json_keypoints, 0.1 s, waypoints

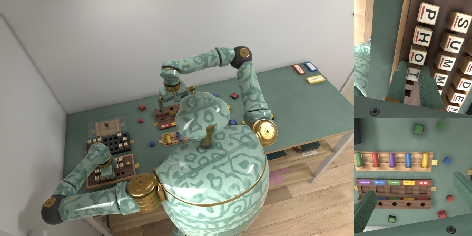R 410 -37 320, 0 0 -100, 0 100 0, 110. L 395 348 45, 0 1 -100, 97 -24 0, 18. Base. Camera -276 251 1140, 58 -25 -77, -46 -88 -6
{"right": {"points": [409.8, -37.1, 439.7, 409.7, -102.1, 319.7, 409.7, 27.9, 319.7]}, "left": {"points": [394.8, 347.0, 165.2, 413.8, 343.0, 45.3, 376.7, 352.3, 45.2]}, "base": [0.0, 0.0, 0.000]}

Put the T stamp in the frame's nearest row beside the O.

{"right": {"points": [410.0, -37.0, 439.7, 410.0, -102.0, 319.7, 409.9, 28.0, 319.7]}, "left": {"points": [395.3, 347.6, 164.1, 410.4, 344.0, 44.1, 380.1, 351.5, 44.1]}, "base": [0.4, -0.5, 0.001]}
